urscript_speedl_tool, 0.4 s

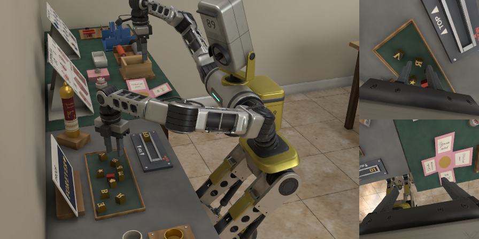R -166 556 1660, 0 100 0, -26 0 97, 110. L -237 758 1220, 1 100 1, 87 0 -49, 37. Base. Camera 823, -1 46 89, 100 2 0

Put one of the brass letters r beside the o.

speedl(in_tool([0.000, 0.000, 0.000, 0.00, 0.00, 0.00]), a=5) # right
rq_move(0) # right
speedl(in_tool([-0.011, 0.000, 0.033, -0.01, -0.02, 0.03]), a=5) # left
rq_move(169) # left
set_base([0.000, 0.000, 0.000])
